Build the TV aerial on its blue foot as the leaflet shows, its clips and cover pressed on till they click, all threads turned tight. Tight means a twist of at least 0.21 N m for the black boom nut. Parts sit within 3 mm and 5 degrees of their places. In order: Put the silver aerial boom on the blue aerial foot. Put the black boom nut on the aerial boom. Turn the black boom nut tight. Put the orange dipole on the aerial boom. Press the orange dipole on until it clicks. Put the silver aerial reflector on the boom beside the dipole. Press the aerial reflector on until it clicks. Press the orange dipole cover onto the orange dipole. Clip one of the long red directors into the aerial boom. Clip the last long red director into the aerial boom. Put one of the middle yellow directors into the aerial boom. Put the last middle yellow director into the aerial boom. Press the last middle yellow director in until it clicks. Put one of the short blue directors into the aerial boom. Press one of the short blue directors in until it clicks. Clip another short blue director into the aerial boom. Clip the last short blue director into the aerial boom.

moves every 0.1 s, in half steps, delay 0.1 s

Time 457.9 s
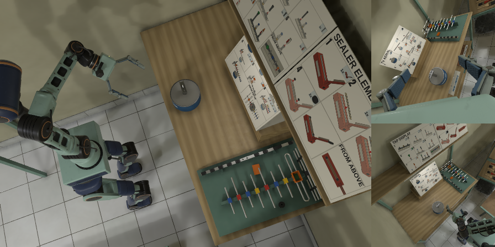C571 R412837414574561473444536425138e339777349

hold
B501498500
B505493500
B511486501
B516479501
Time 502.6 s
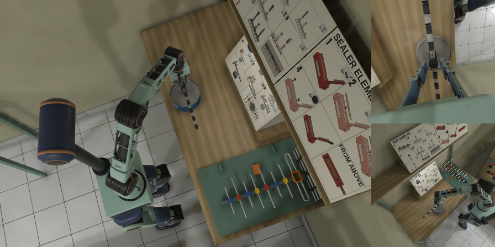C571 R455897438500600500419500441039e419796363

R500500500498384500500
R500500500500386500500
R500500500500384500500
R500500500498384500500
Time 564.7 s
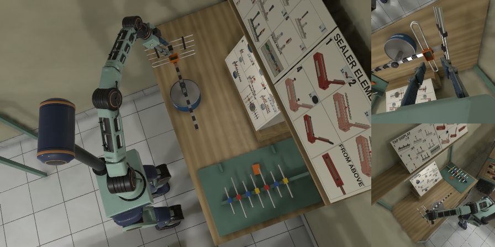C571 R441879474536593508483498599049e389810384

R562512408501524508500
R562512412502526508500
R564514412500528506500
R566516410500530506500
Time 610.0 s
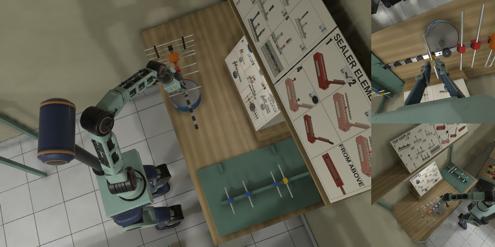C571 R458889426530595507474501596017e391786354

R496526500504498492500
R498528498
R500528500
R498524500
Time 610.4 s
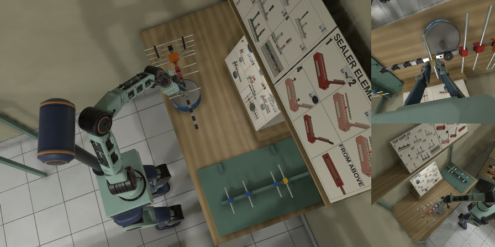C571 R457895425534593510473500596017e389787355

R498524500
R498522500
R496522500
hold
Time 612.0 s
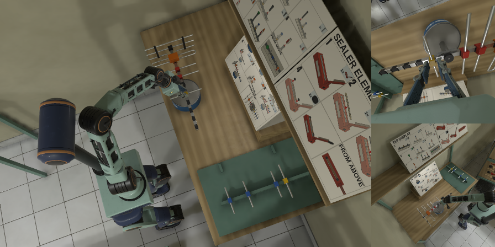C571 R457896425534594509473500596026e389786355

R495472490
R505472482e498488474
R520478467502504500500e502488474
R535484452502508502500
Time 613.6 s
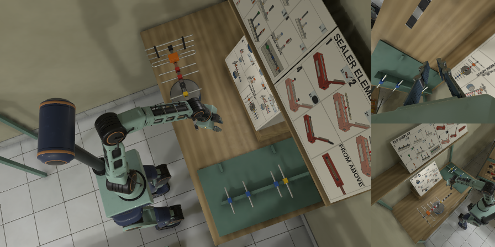C571 R502892375531595503532487594026e408784347

R575516426506534498500e549522525
R579518425506536500500e557526522
R577516427508536500500
R577516425508536499500
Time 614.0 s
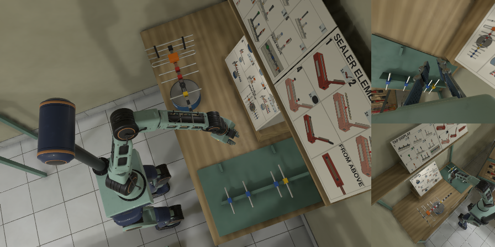C571 R519896359531595499555483581026e421790352

R577520425506534496500
R577522425506534498500
R575520426506532498500
R577520427506532496500
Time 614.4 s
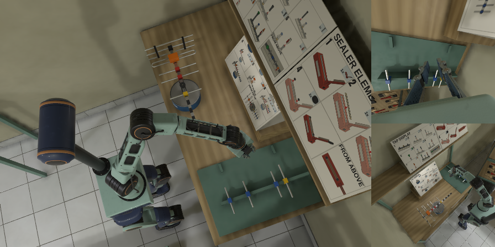C571 R536900343530595496575479563026e436798352

R577522429506530496500
R579524427506530496500
R577526429504526496500
R574528430504524496500
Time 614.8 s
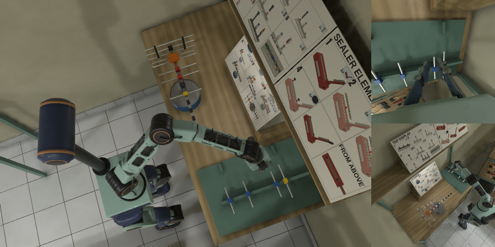C571 R553906327530595494587476544026e452809348

R574532432504522496500
R570534438504518496500
R557532449502514498500
R538526468
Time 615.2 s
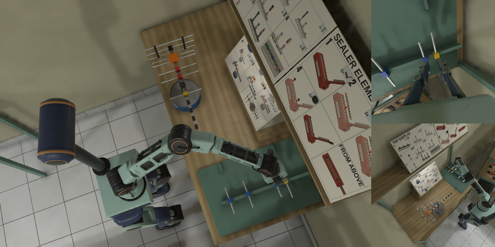C571 R568913313530595492592474529026e466823340

R521518485
R508508495
hold
hold
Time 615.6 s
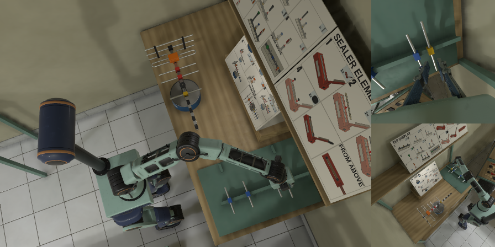C571 R572916310530595491592474528026e469827338

hold
hold
R504510502500500498495
R506522504
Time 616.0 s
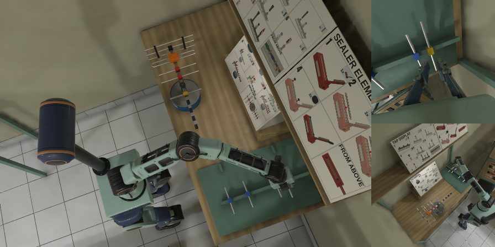C571 R572917310531595491592473528024e469827338

R508532502
R512534499
R510530497
R508522497
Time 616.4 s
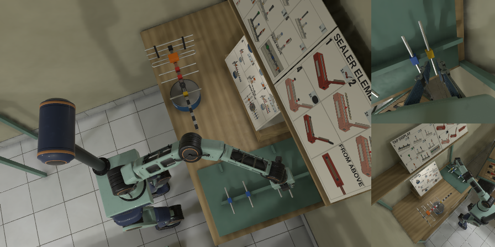C571 R574924310531595491592473528021e471831338

hold
R502504500
hold
R500500500
R500498500500500500479
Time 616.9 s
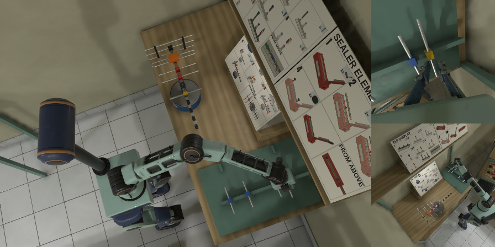C571 R575925310531595491592473528021e472832337

hold
R500500500
Re500504506
hold
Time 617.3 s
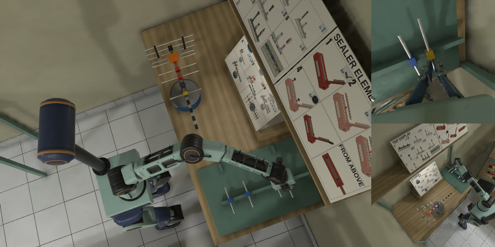C571 R575925310531595491592472528007e472833338

hold
R500498500
R500484500
R498468502
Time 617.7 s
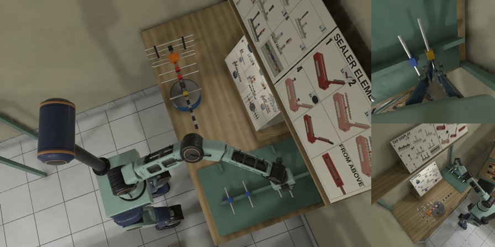C571 R575925310531595491592473528006e471832338

R489460509498498500500
R479460519498496500500
R464462536500490500500
R451460549500484500500
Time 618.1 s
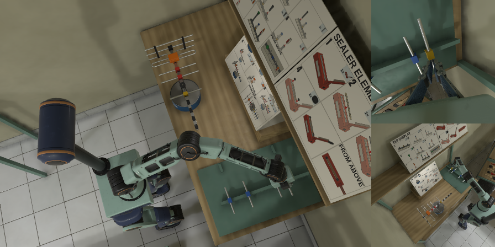C571 R572917313532594492591472530006e466824341

R438458562500478502500
R431460572500474502500
R427464576500472502500
R427468576500470502500e435442518
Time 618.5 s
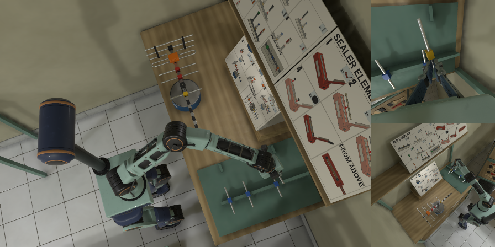C571 R558908327533594497584472546006e452808347

R427472578500466502500e435448512
R425472577500464502500
R425474577500464502500
R427476574500464502500
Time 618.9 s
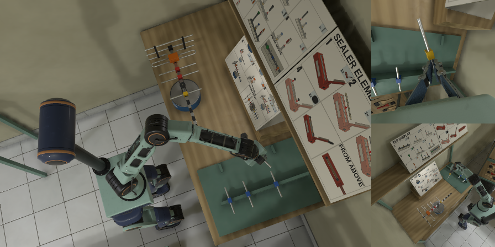C571 R542901343533594505570472566006e437796347

R429478574500462504500
R427478576500462504500
R429480574500464502500
R429482572500464500500
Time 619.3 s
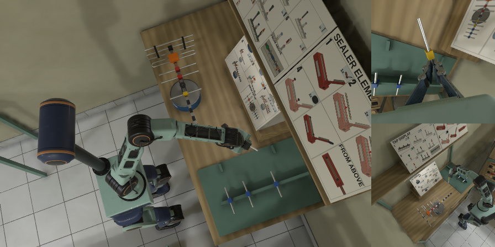C571 R526896359529595514550473582006e425789344

R429482574500462502500
R427482576500462502500
R427484576500464502500
R425484576502464502500
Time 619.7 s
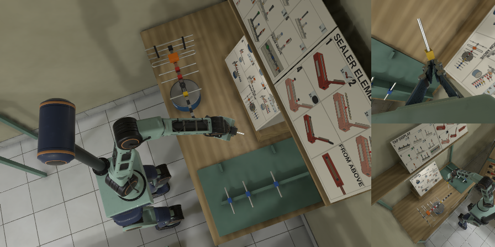C571 R510892375525595521525473593006e416784340

R425484576502464502500
R421486579500464502500
R423488577500466500500
R425492577500468500500
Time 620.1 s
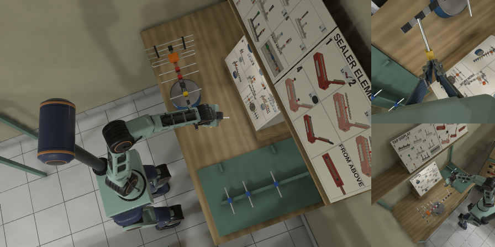C571 R493889392517595527499473596006e410782338

R425494577500472502500e479498509
R423496579500474502500e481498513
R429502572502478500500e485500513
R444508557502484500500
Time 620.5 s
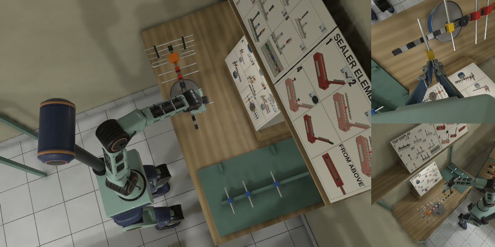C571 R476888409512595529479473594006e406781340

R462516538
R479518523
R491510509
R498502504
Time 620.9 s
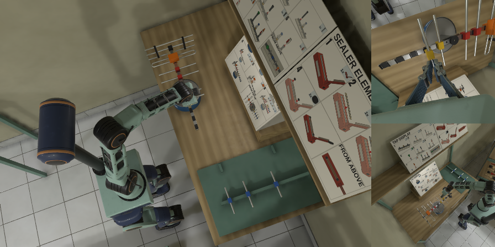C571 R469891416510595530475473593006e405782342

R500500500
hold
hold
R502512498500498502500
R502524498498498502500
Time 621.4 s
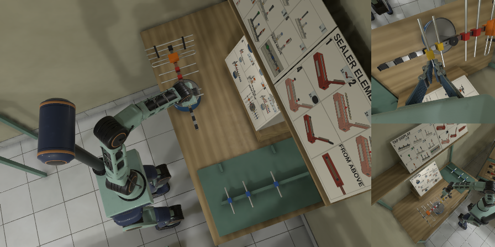C571 R469891416510595531475473593006e406782343

R502528498
R500526500
R498522500
R500520500
